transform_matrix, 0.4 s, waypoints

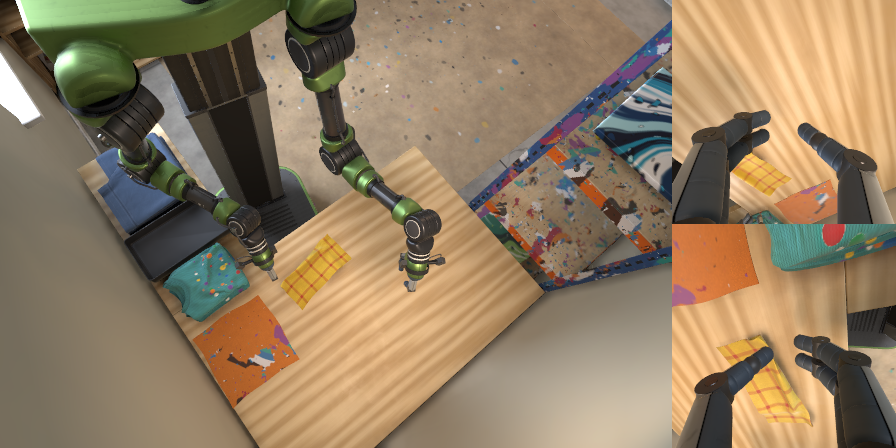R 381 -93 72, 21 5 -98, -98 -4 -21, 22, tips 0 -20 145, 12 19 146, -12 19 147. L 598 268 187, 9 -4 -99, 91 -40 10, 30, tips 0 24 146, 12 -23 147, -12 -23 146. Base. Camera 661 -98 1399, -24 19 -95, 44 90 7
right matrix: 0.050 -0.977 0.207 0.381 -0.998 -0.041 0.048 -0.093 -0.038 -0.209 -0.977 0.072; gripper: 0.022; thumb: 0.000 -0.020 0.145; index: 0.012 0.019 0.146; middle: -0.012 0.019 0.147
left matrix: 0.406 0.909 0.093 0.598 0.914 -0.404 -0.041 0.268 0.000 0.101 -0.995 0.187; gripper: 0.030; thumb: 0.000 0.024 0.146; index: 0.012 -0.023 0.147; middle: -0.012 -0.023 0.146
base: 0.000 0.000 0.000

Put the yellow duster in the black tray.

right matrix: -0.392 -0.906 0.162 0.400 -0.911 0.406 0.066 -0.046 -0.125 -0.121 -0.985 0.086; gripper: 0.033; thumb: 0.000 -0.026 0.145; index: 0.012 0.025 0.146; middle: -0.012 0.025 0.147
left matrix: 0.407 0.909 0.093 0.598 0.913 -0.405 -0.041 0.268 0.001 0.101 -0.995 0.187; index: 0.012 -0.023 0.146
